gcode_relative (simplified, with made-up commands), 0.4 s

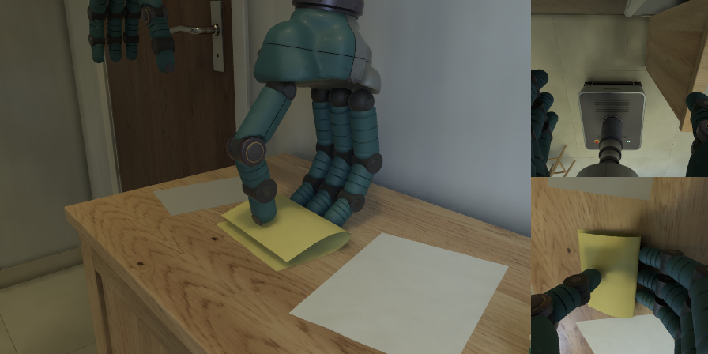R 632 -546 36, -21 1 -98, 98 -6 -21, 54, tips 0 -43 232, 37 40 234, 0 40 235, -37 40 235. L 650 -60 187, 0 0 -100, 0 -100 0, 202, tips 0 120 232, 37 -117 234, 0 -117 234, -37 -117 234. Camera 252 -995 279, 57 75 -34, 80 -61 -2

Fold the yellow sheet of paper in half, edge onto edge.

T1 G91 G1 X12.0 Y-1.5 Z-0.6 A-0.3 B-3.9 C0.0 S62.5
T1 M100 (middle) 0.0 0.8 0.0
